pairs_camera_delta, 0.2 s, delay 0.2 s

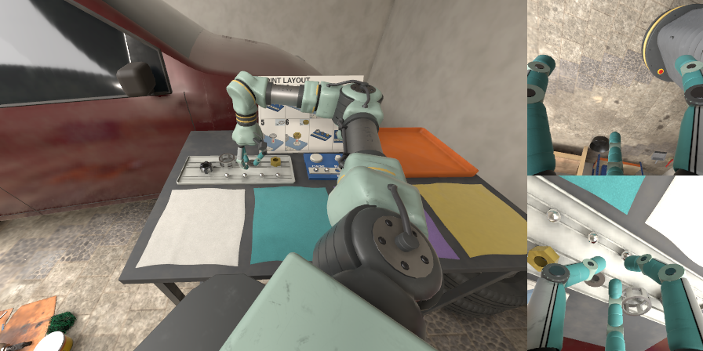R -49 -47 672, 0 74 67, -100 2 -2, 27, tips 0 -21 146, 19 10 147, -18 11 146. L -488 368 65, 0 74 67, 62 -53 58, 142, tips 0 82 147, 71 -41 147, -71 -41 147. Base. Head -52 42. Camera 488, 0 -74 -67

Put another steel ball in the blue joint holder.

R: position x=-78 y=+9 z=+1 rotation rx=+0.4 ry=-0.3 rz=-0.4 thumb thumb_x=+0 thumb_y=+1 thumb_z=+0 index index_x=+0 index_y=+0 index_z=+0 middle middle_x=+1 middle_y=+0 middle_z=+0 | L: position x=+0 y=+0 z=+0 rotation rx=+0.1 ry=+0.0 rz=+0.0 | base forward=+0 left=+0 turn_left=+0.0
